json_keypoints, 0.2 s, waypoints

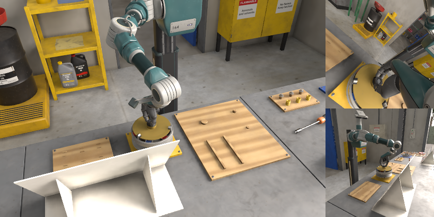R 562 -315 986, 0 -1 -100, -100 -7 0, 19, tips 16 31 124, 24 64 125, 7 66 125, -10 42 56, -22 42 51. Base. Camera 1333 -542 1670, -74 27 -62, 36 93 -3
{"arm": {"points": [562.8, -313.7, 1105.8, 581.8, -313.2, 985.8, 543.0, -316.1, 985.9], "thumb": [15.9, 31.1, 123.8], "index": [24.1, 63.9, 124.7], "middle": [6.6, 66.1, 124.7], "ring": [-10.0, 42.2, 56.2], "little": [-21.7, 41.5, 51.1]}, "base": [0.0, 0.0, 0.000]}

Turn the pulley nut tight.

{"arm": {"points": [561.9, -313.4, 1106.1, 572.4, -319.1, 986.1, 550.9, -308.9, 986.1], "thumb": [17.6, 63.9, 108.9], "index": [21.2, 49.4, 119.5], "middle": [5.1, 50.2, 118.5], "ring": [-10.5, 41.7, 56.6], "little": [-21.2, 41.1, 51.5]}}
